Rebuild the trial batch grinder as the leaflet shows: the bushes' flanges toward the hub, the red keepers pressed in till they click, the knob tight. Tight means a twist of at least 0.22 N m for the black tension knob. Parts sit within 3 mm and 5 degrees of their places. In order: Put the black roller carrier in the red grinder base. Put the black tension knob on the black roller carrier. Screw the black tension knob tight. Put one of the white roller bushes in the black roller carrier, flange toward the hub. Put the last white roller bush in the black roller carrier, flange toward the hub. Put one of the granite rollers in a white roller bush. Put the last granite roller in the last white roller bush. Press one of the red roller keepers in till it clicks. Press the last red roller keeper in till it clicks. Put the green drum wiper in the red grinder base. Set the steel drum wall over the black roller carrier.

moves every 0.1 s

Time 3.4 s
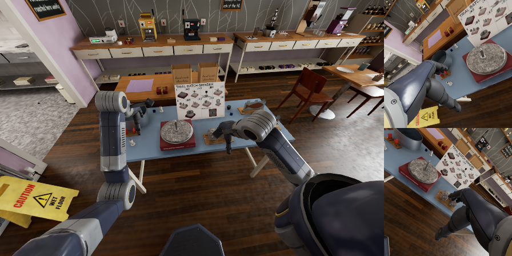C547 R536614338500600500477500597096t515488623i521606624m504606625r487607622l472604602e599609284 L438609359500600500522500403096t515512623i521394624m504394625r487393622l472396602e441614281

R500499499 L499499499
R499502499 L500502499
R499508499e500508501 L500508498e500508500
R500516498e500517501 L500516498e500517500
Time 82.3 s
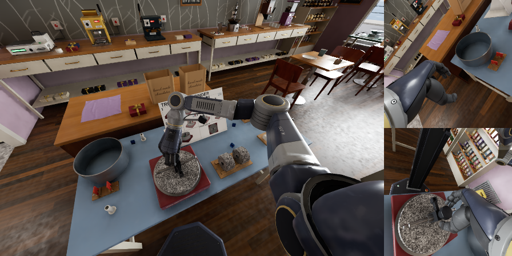C547 R484622322499600499479499402047t515516624i524577625m506577626r490540566l478539560e562565328 L337601279501600498498498400052t515486625i524420625m506420625r490460566l478461560e382581204

R501500499501448499500
R501499500501463500500e462493501
R501500500501485499500
hold
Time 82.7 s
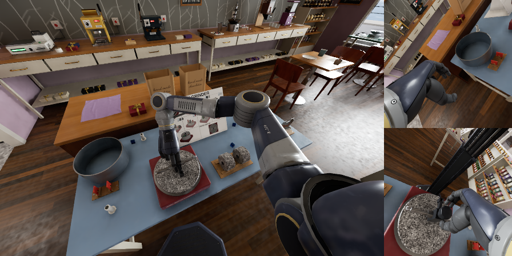C547 R484621322500600499522499402047t515516624i524577625m506577626r490540566l478539560e547562329 L338601279502600498498498400052t515486625i524420625m506420625r490460566l478461560e382580204

Rt500502500i500499500m501498499
Rt500505500i500496500m501494499
Rm500495500
Rt500505500i500496500m500496500
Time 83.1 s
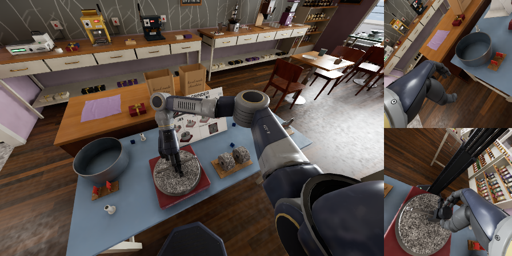C547 R484621322500600500521500402038t515520624i524574625m506572625r490540566l478539560e546562329 L337600279501600498498498400052t515486625i524420625m506420625r490460566l478461560e382580204

R501499499t500504500i500496500m500496500
Rt500504500i500496500m500495500
Rt500499500i500496500m500501500
Rt501509498i499497499m500496498l501500499
Rt502522494i498491498m499490496r500500497l501501498
Rt503530491i498487497m499485495l501500497
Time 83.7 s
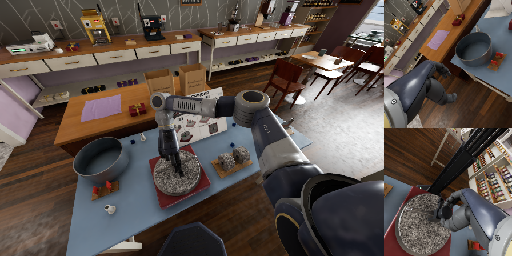C547 R484621322500600500521500402033t515523624i524570625m506571625r490540565l479539559e546562329 L337600279501600498498498400052t515486625i524420625m506420625r490460566l478461560e382580204

Rt502524493i499489497m500488496r500500497l501500497
Ri499488497m500487496r500500497l501500497e498505500
Rr500500497e500513499
Rt502524493r500500497l500500498e499515499
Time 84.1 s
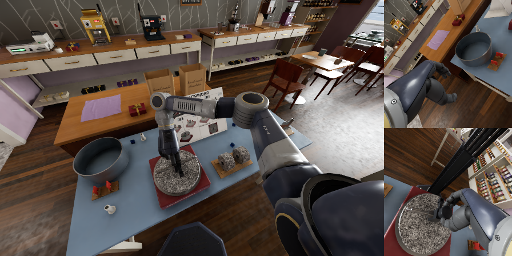C547 R484621322500600500521500402031t515524624i524570625m506570625r490540561l479539555e547565329 L338601279501600498498498400052t515486625i524420625m506420625r490460566l478461560e382580204

R502500499500509501500r500501497l500500498
R502500499500530500500e528507499
R502500499500546500500r500501498l500501498
R502500499500551500500t503527491i498487497m500486495r500501498
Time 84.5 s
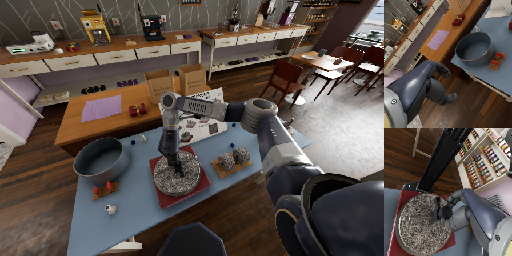C547 R484622322500600500482500402031t514524624i524569625m506570625r490540558l479540553e558569328 L338601279501600498498498400052t515486625i524420625m506420625r490460566l478461560e382581204

R501500499501551500500t504531489i498486496m500484494
R501500499501551501500t505534487i497484495m499483493r500501499l500501499e548505487
R501500500500552501500
R501500500500551500500t504530489i498486496m499484494r499501499l500501499e537490487
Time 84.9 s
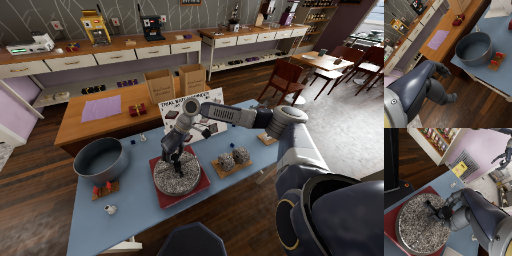C547 R483622322500600500418500443031t515524624i524570625m506570625r490542557l478541551e578572323 L337601279501600498498498400052t515486625i524420625m506420625r490460566l478461560e381581204

R501500500500546500500t504533488i498484496m500483494r499501499
R501500500500539501500r500501499e519478493
R501500500501534501500t503532488m500484494
R501500500501532500500t502524493i498488497m500488496r500501499e502472500
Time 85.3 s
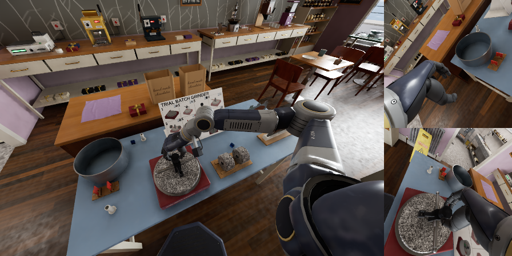C547 R483622322500600501400500502031t515524624i524570625m506570625r490542556l478542551e587562320 L337601280501600498498498400052t515486625i524420625m506420625r490460566l478461560e381581205

R501501500500532500500t502523493i498489497
R501501500500533500500t502525492i498488496m499487495r500501500
R502501500500534500500t503531489i498485495m499485494
R501501500500539500500t503534487i497484495m499483493
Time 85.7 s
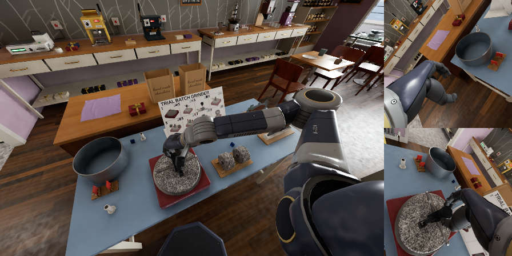C547 R483620322500600500413500549031t515524624i524570625m506570625r490543556l478542551e584556322 L337599280501600498498498400052t515486625i524420625m506420625r490460566l478461560e381580205

R501500500500544500500m500483494e464513516
R501500501500548500500
R501500501500551499500e443513515
R502500501500552499500e439512510
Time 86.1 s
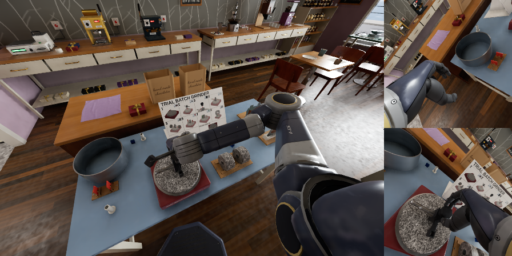C547 R483621322500600500465500594031t515524624i524569625m506570625r490543556l478542551e565563328 L337601280501600498498498400052t515486625i524420625m506420625r490460566l478461560e381580205

R502501500501552499500e439497506
R502501500500552499500e441475501 Le500501501
R502500500500552499500e449464497
R503500500500537499500e466474495
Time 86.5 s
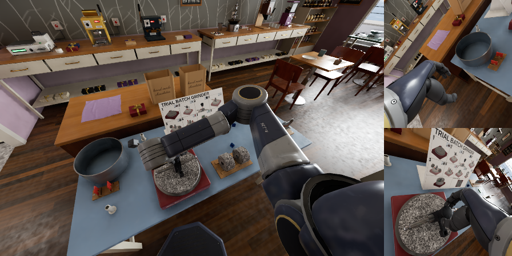C547 R483622322500600500542500591031t514524624i524569625m506570625r490544556l478542551e541556328 L338601280501600498498498400052t515486625i524420625m506420625r490460566l478461560e382581205

R503500500500516499500
hold
hold
Rt504530489i498486496m499485494
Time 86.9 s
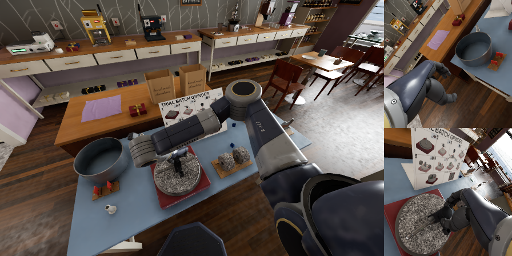C547 R483622322500600500554500584031t514524624i523569625m506570625r490544556l478542551e538553328 L338601280501600498498498400052t515486625i524420625m506420625r490460566l478461560e382581205

Rt501514497i499494499m500493498
Rt500499500i500501500m500501500
Rt500499500i500502500m500502500
R502500499t500498500i500503500m500503500
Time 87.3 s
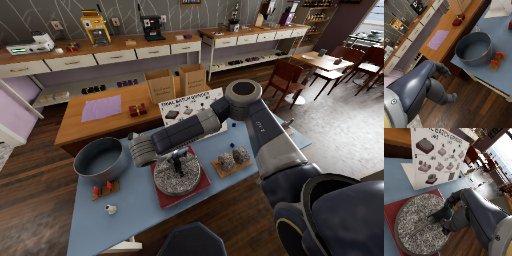C547 R484622322501600500554499584035t514521624i524571625m506571625r490544556l478542551e538553328 L338601280501600498498498400052t515486625i524420625m506420625r490460566l478461560e382581204

Rt500498500i500504500m500504500
Rt500494499i500506500m500505500r500499502l500499501
Rt500494500i500504500m500504500r500498506l501498505
Rt500497500r500498504l500499504
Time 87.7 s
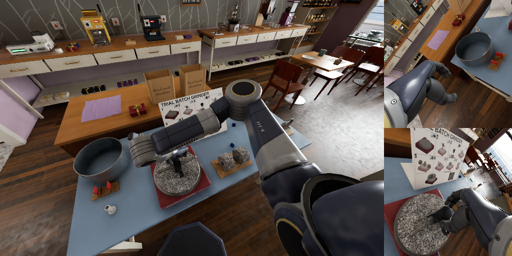C547 R484622322501600500554500584046t514516624i524576625m506576625r490542558l478540552e538553327 L338601280501600498498498400052t515486625i524420625m506420625r490460566l478461560e382581204

Rr500497504l501498504
R501499499500499500500t501502500r500498504l501499504
R501499499500484501500l501500504e505481498
R501500500500464501500e521471499
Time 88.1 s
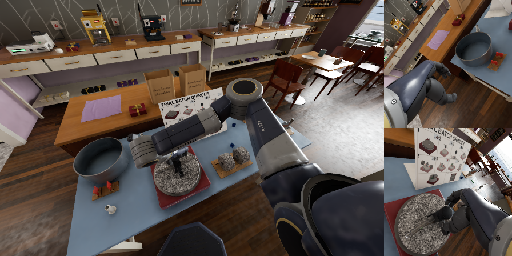C547 R483622322500600500545500589046t515516624i524577625m506577625r490539564l479539558e539550327 L338601279501600498498498400052t515486625i524420625m506420625r490460566l478461560e382581204

R503500499500452500500r500500502
R503499499500449500500l500500501
R502499499500449500500r500501501
R501500499500449500500e555491492
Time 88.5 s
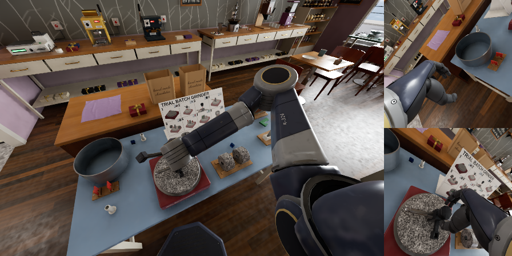C547 R484622322501600500472500596046t515516624i524577625m506577625r490540566l479539560e557543327 L337601280501600498498498400052t515486625i524420625m506420625r490460566l478461560e382581204

R501499499499450501500
R501499499499452501500e544485484
R501499499500458501500
R501499500500467501500e518489490
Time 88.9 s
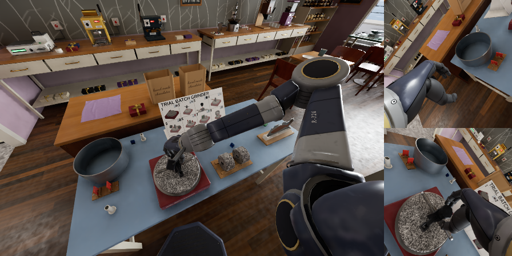C547 R484622321501600500416501554046t515516624i524577625m506577625r490540566l479539560e575536321 L337601279501600498498498400052t515486625i524420625m506420625r490460566l478461560e381581204

R500498500499473501500e515502495
R501499501500475501500
R501499501500475501500
R501499500500475500500
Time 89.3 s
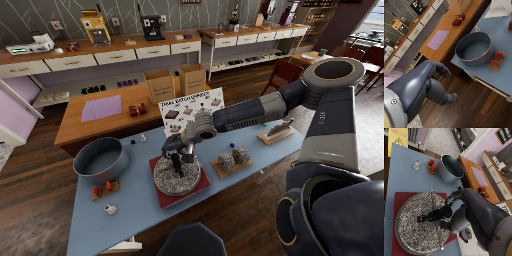C547 R484622322501600500402501517046t515516624i524577625m506577625r490540566l479539560e580538320 L337601280501600498498498400052t515486625i524420625m506420625r490460566l478461560e382581204

R501500499500475500500e511531504
R502500499500475501500
R501499499500471501500
R501500499500461500500e488539509
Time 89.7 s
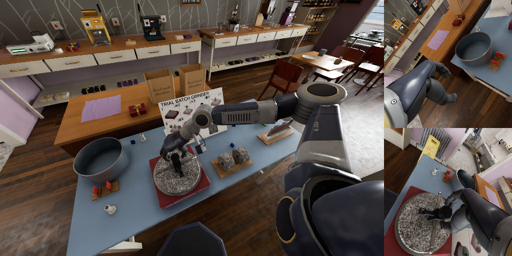C547 R483622322500600500403500478046t515516624i524577625m506577625r490540566l479539560e583553321 L337601279501600498498498400052t515486625i524420625m506420625r490460566l478461560e381581204

R501500499500453499500
R501500499500450500500e463520514
R501500499500449500500
R500499499501448500500e450504512
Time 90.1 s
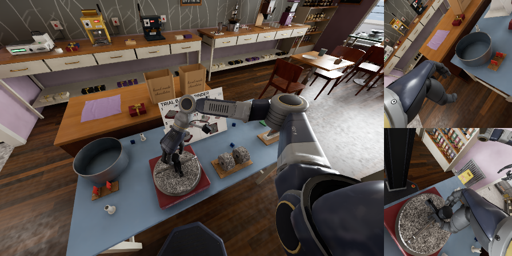C547 R484621322500600500443499418046t515516624i524577625m506577625r490540566l479539560e569563327 L337601279501600498498498400052t515486625i524420625m506420625r490460566l478461560e381581204

R501499499501448500500
R502500500501449499500e448495505
R501500500501455499500
R501499500501474499500
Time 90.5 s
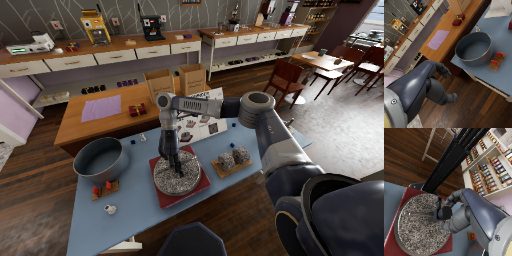C547 R484622322499600499514499401046t515516624i524577625m506577625r490540566l479539560e549563329 L337601279501600498498498400052t515486625i524420625m506420625r490460566l478461560e382581204

hold
R502500500
Rt500505500i500496500m500495500
hold
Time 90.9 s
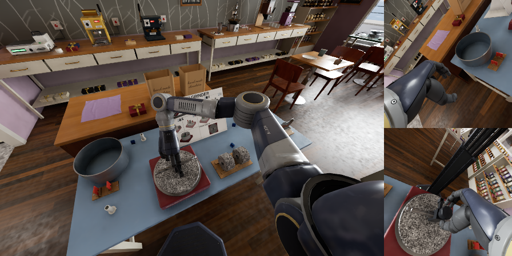C547 R484622322500600500521500402044t515517624i524576625m506576625r490540566l479539560e547563329 L338601279501600498498498400052t515486625i524420625m506420625r490460566l478461560e382581204

R501499499500500500500i500496500m500495500
Rt500504500i500496500m500495500
Rm500495500
Rt500499500i500497500m501500500
Rt500508499m500496499l500500499
